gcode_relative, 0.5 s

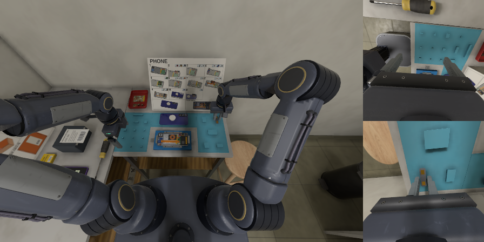R 508 -209 787, 0 0 -100, 1 100 0, 20. L 347 272 886, 0 0 -100, 100 -1 0, 110. Base. Head 0 56. Camera 44 0 1444, 56 0 -83, 0 -100 0

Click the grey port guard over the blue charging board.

T1 G91 G1 X-0.2 Y-0.3 Z-4.5 A0.0 B0.0 C0.0 S0.0
